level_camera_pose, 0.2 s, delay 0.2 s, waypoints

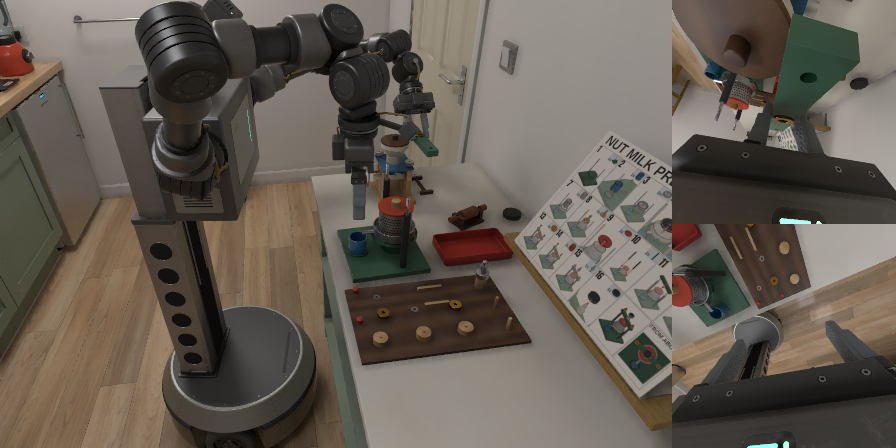R 33 424 713, 0 100 0, -2 0 -100, 110. L 234 539 1242, 14 74 -66, 98 0 20, 31. Base. Camera 768, -1 56 83, 100 2 0
R508606428500600500498500400110 L559635561514574434598500520031 B500500500

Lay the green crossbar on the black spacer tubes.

L549630536513574434598500520000 B500500501
